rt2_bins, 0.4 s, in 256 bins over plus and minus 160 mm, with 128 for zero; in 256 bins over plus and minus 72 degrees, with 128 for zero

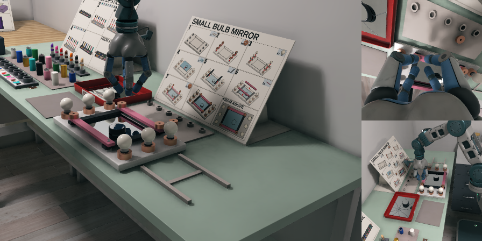R 566 -22 102, 1 0 -100, -45 -89 0, 25, tips 0 -22 158, 22 0 158, 0 22 158, -22 0 158. Camera -69 -1047 501, 58 72 -38, 79 -62 4

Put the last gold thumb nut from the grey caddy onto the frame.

0 175 70 132 128 128 176 216 128 128 128 128 128 128 128 128 128 128 128 128
